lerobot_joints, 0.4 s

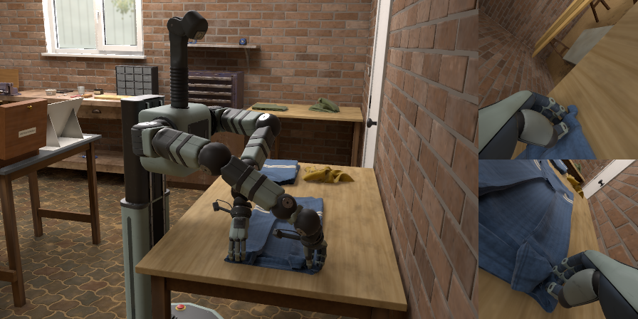R joints 94 21 33 46 -4 -56 -99, 610 -183 814, 1 1 -100, 8 100 1, 2, tips 15 35 102, 20 49 105, 3 49 104, -11 47 103. L joints 96 -16 61 84 27 13 -59, 386 -230 814, 2 -3 -100, -36 93 -4, 1, tips 14 -37 102, 22 -50 104, 4 -51 104, -11 -49 103. Torso joints 706. Base. Camera 886 -1315 1438, -40 88 -26, 91 42 2
{"right_j1.pos": 93.9, "right_j2.pos": 20.8, "right_j3.pos": 33.2, "right_j4.pos": 46.2, "right_j5.pos": -3.7, "right_j6.pos": -56.0, "right_j7.pos": -98.5, "right_grip.pos": 2, "right_thumb_x.pos": 15.3, "right_thumb_y.pos": 34.8, "right_thumb_z.pos": 102.3, "right_index_x.pos": 20.3, "right_index_y.pos": 49.4, "right_index_z.pos": 104.6, "right_middle_x.pos": 3.5, "right_middle_y.pos": 49.0, "right_middle_z.pos": 104.0, "right_ring_x.pos": -10.7, "right_ring_y.pos": 47.1, "right_ring_z.pos": 102.6, "left_j1.pos": 96.2, "left_j2.pos": -15.7, "left_j3.pos": 60.8, "left_j4.pos": 84.5, "left_j5.pos": 26.7, "left_j6.pos": 12.6, "left_j7.pos": -59.1, "left_grip.pos": 1, "left_thumb_x.pos": 14.5, "left_thumb_y.pos": -36.9, "left_thumb_z.pos": 101.7, "left_index_x.pos": 21.7, "left_index_y.pos": -49.7, "left_index_z.pos": 104.5, "left_middle_x.pos": 3.9, "left_middle_y.pos": -50.6, "left_middle_z.pos": 104.2, "left_ring_x.pos": -11.0, "left_ring_y.pos": -49.3, "left_ring_z.pos": 103.1, "t1.pos": 705.6, "forward.pos": 0.0, "left.pos": 0.0, "turn_left.pos": 0.0}

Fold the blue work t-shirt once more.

{"right_j1.pos": 94.2, "right_j2.pos": 20.8, "right_j3.pos": 32.9, "right_j4.pos": 46.8, "right_j5.pos": -3.5, "right_j6.pos": -55.6, "right_j7.pos": -98.5, "right_grip.pos": 0, "right_thumb_x.pos": 17.1, "right_thumb_y.pos": 61.2, "right_thumb_z.pos": 88.0, "right_index_x.pos": 16.8, "right_index_y.pos": 32.1, "right_index_z.pos": 97.7, "right_middle_x.pos": 3.7, "right_middle_y.pos": 40.4, "right_middle_z.pos": 100.7, "right_ring_x.pos": -10.7, "right_ring_y.pos": 44.5, "right_ring_z.pos": 102.1, "left_j1.pos": 96.4, "left_j2.pos": -15.7, "left_j3.pos": 60.8, "left_j4.pos": 84.6, "left_j5.pos": 27.1, "left_j6.pos": 12.2, "left_j7.pos": -58.9, "left_grip.pos": 0, "left_thumb_x.pos": 16.8, "left_thumb_y.pos": -60.4, "left_thumb_z.pos": 88.4, "left_index_x.pos": 17.1, "left_index_y.pos": -33.1, "left_index_z.pos": 97.4, "left_middle_x.pos": 4.0, "left_middle_y.pos": -43.2, "left_middle_z.pos": 101.0, "left_ring_x.pos": -10.6, "left_ring_y.pos": -46.1, "left_ring_z.pos": 102.1, "t1.pos": 705.2, "forward.pos": -0.1, "left.pos": 0.0, "turn_left.pos": 0.0}
